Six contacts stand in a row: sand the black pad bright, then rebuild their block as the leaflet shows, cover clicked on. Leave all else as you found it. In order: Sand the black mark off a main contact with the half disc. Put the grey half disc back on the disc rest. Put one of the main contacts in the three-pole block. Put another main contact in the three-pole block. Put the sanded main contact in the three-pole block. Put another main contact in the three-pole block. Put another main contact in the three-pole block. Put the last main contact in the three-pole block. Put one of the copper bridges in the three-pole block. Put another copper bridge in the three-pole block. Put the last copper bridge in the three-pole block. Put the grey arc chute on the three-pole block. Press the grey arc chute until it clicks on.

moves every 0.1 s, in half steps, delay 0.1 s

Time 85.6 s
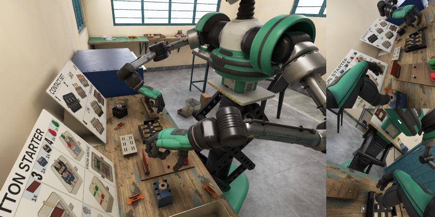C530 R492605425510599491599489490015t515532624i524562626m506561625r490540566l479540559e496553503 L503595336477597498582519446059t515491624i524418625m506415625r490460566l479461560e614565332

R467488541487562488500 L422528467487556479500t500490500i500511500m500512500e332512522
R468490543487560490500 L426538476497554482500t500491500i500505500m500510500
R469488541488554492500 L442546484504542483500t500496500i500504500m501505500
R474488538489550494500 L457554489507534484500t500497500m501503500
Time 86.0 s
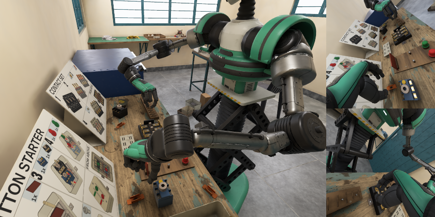C530 R485602433511597478584480451015t515532624i524562626m506561625r490540566l479540559e501554522 L489601330492599495559501419033t515478624i524431625m506429625r490460566l479461560e582566335

R473484541489556494500 L474552493506524489500
R467478546488564492500 L486550497504512494500t501487497i499507498m499507498r500500498l500500498
R466476548487570490500e554468586 L497536499501504497500t500498500i499500500m500501500r500501500l500500499
R469478547486570491500e559460582 Li500499500
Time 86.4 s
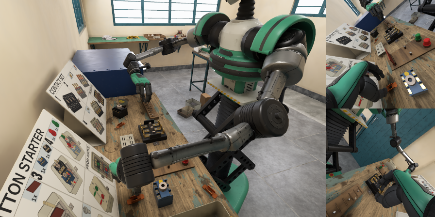C530 R478599442504594467556471423015t515532624i524562626m506561625r490540566l479540559e510552540 L483613329500600500543500410025t515474624i524434625m507433625r490460566l479461560e564561341

R472482543483570490500e562458574 Lm500497501r500500501
R471486542481570490500
R471488540479570491500
R470488538479570491500
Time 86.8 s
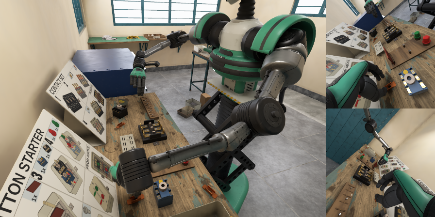C530 R472594451491590457509458410015t515532624i524562626m506561625r490540566l479540559e522544556 L483614329500600500542500409025t515473624i524433625m506433625r490460566l479461559e563561342

R474490532484556493500
R482492525490536497500
R485494517493524499500
R487496516495522498500
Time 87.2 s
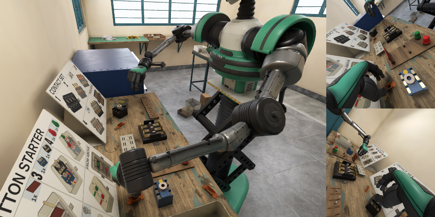C530 R466592458478585453472448419015t515532624i524562626m506561625r490540566l479540559e530536562 L483614328500600500542500409026t515474624i524433625m506433625r490460566l479461559e563561342

R487494516495522498500
R488494518496520500500
R488494518497516499500
R486494519497512499500e507498506
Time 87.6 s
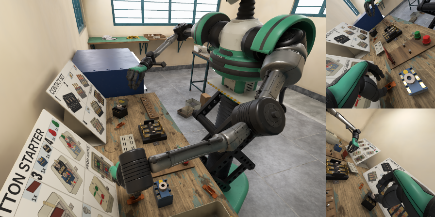C530 R463591461472584454459446426015t515532624i524562626m506561625r490540566l479540559e533533564 L483614328500600500542500409026t515474624i524433625m506433625r490460566l479461559e563561342

R485492517497510499500e509502505
R486494519497510499500e509504505
hold
hold
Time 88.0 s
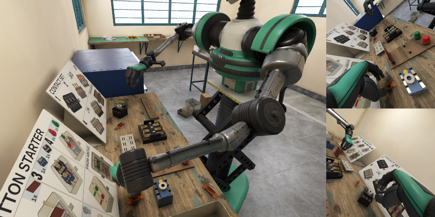C530 R460590465469584455453446430015t515532624i524562626m506561625r490540566l479540559e534533565 L483615329500600500542500409026t515474624i524433625m506433625r490460566l479461559e563561342

R500498500
R500500500500502500500
hold
hold
